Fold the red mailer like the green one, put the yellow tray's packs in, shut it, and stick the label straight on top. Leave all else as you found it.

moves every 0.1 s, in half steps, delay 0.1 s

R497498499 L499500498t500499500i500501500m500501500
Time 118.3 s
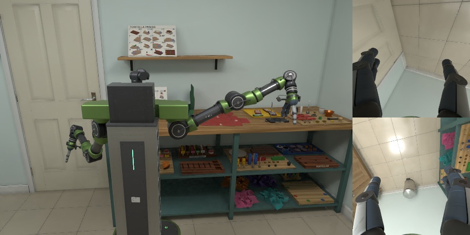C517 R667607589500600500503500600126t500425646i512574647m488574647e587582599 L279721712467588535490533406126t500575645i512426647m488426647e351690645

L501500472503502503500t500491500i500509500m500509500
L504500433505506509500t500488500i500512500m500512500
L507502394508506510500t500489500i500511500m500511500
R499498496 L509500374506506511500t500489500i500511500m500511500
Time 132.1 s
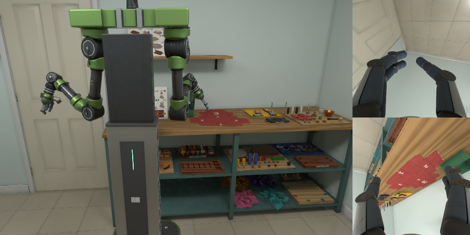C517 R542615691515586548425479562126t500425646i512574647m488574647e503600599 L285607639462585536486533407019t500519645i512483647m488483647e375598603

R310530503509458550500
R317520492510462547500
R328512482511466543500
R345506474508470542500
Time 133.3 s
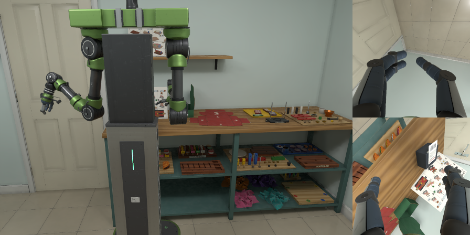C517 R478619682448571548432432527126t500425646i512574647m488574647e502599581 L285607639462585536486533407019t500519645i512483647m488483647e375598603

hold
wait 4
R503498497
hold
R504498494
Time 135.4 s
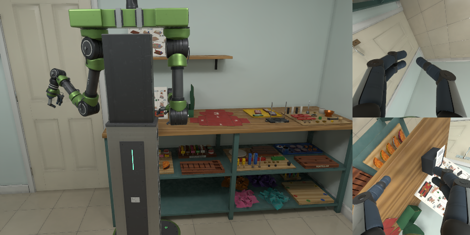C517 R476634681445569547433430526082t500450646i512549647m488549647e503598575 L288604672486586549451537421019t500519645i512483647m488483647e365594614

Rt500512500i500488500m500488500 L561496619501552491500
R501498497500500500500t500512500i500488500m500488500 L566498615501552491500
Rt500512500i500488500m500488500 L573498612501552491500
Rt500512500i500488500m500488500 L580498608501552491500
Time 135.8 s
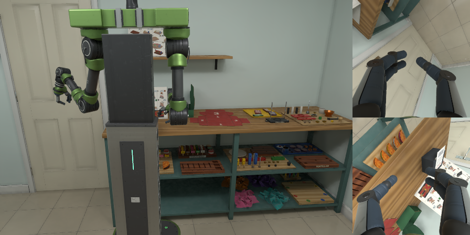C517 R476634681445570546433430525054t500464646i512535647m488535647e503598575 L298603690504586550433540437019t500519645i512483647m488482647e362591621

Rt500512500i500488500m500488500 L585498604501552491500
Rt500512500i500488500m500488500 L589500598500552489500
Rt500509497i500493498m500493498 L594500594500552489500
Rt500503500i500497500m500497500 L601502588499552490500
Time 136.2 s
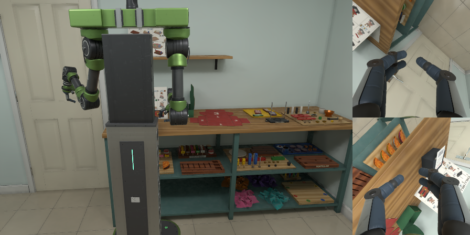C517 R476634681445570546433430526026t500478646i512521647m488521647e503598575 L311604707522586546420543458019t500519645i512483647m488482647e362589629

Rt500507498i500495499m500495499 L606504584499552492500
Rt500515495i500488497m500488497 L609506576499552490500
Rt500502500i500498500m500498500 L614508570499552490500
Rt500495502i500502501m500502501 L619510562498552488500
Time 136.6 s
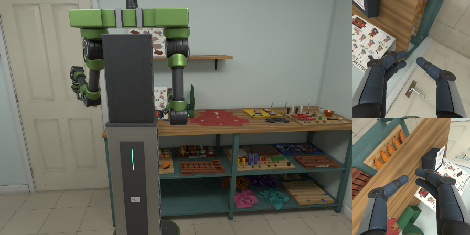C517 R476634681445570546433430526007t500489642i512513645m488513645e503598575 L327605720539585537414548481019t500519645i512483647m488482647e363586636

L624512556498552488500
L625518548498552488500
L629520542498550488500
L630524533495550487500
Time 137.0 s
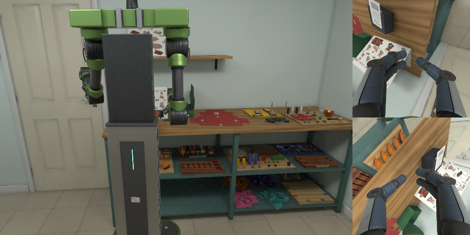C517 R476634681445570546433430526019t500481645i512517646m488517646e503598575 L346607729552582523415553505019t500519645i512483647m488482647e367584643

L633528523495550487500
L634534514495550487500
L635536506495550485500
L637540497493550486500
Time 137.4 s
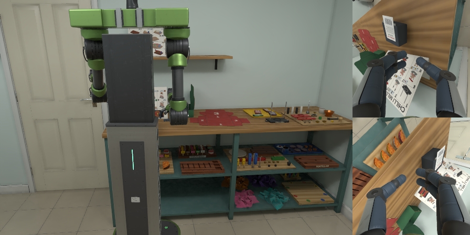C517 R476634681445570546433430526019t500481645i512518646m488518646e503598575 L367612733562579505423559525019t500519645i512483647m488482647e372582647

L638542488492550484500
L637546480490550484500
L631544473490546484500
L596532477494534489500
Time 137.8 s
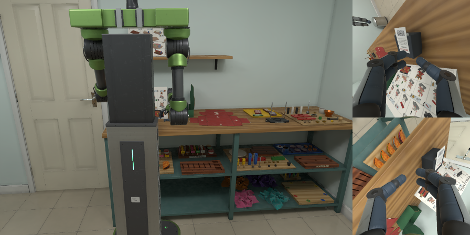C517 R476634681445570546433430526019t500481645i512518646m488518646e503598575 L388619731567573484438566541019t500519645i512483647m488482647e379582649

hold
L523506492499508496500
hold
hold
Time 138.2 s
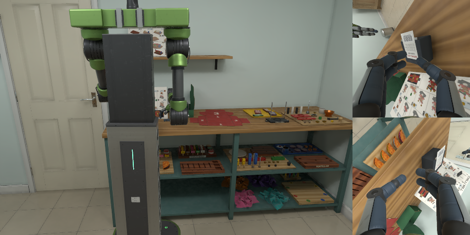C517 R477634681445570546433430526019t500481645i512518646m488518646e503598575 L398622729567570474445570547019t500519645i512483647m488482647e383582650

hold
L499498498
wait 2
L501496496
hold
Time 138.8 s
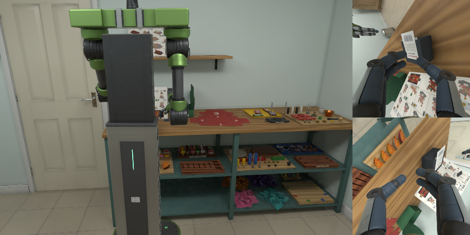C517 R477634681445570546433430526019t500481645i512518646m488518646e503598575 L398622729567569474446570546019t500519645i512483647m488482647e383582650

hold
hold
hold
B500497501
B500493502
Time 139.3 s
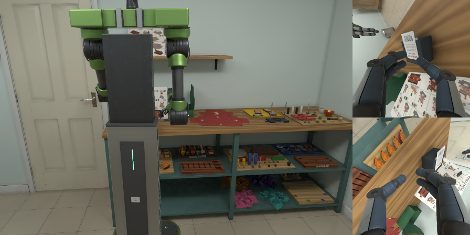C517 R477634681445570546433430526019t500481645i512518646m488518646e503598575 L398622728567569474446570546019t500519645i512483647m488482647e383582650

B500487504
R506500498 B500482506
B500476508
B500471509
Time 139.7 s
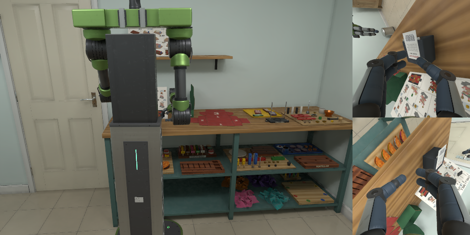C517 R480634681445570546433430525019t500481645i512518646m488518646e508598575 L401622727568569475445570546019t500519645i512483647m488482647e387582649

B500465511
B500461513
B500456514
B501452515
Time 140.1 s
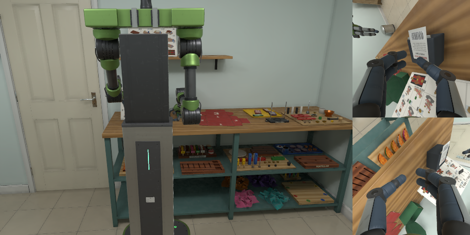C517 R492634682443570544432430522019t500481645i512518646m488518646e521598577 L411622725568569477444570544019t500519645i512483647m488482647e398582647

L504498499 B501448517
B501444518
B500440519
B501437520
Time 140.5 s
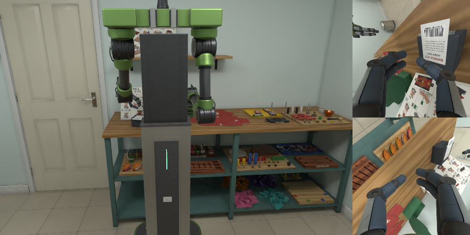C517 R508634684441570541431430519019t500481645i512518646m488518646e542598580 L425622723569569481442570541019t500519645i512483647m488482647e416582644

B501434521
B501431522
B501429523
B501427524
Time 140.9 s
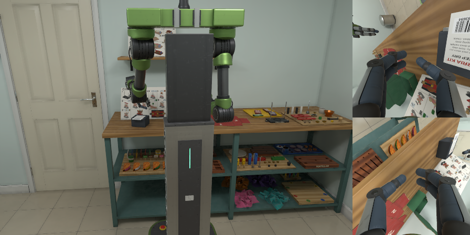C517 R529634687439570537430430515019t500481645i512518646m488518646e569598586 L444622722570569485439570537019t500519645i512483647m488482647e439582642

B501425524
B501424524
B501424524
B501423525
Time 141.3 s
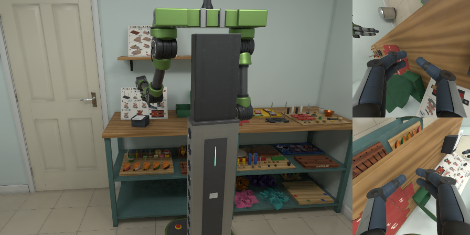C517 R552634693436570533429430510019t500481645i512518646m488518646e598598594 L465622721571569490437570533019t500519645i512483647m488482647e465582641

B501423525
B502423525
B502424524
B501425524
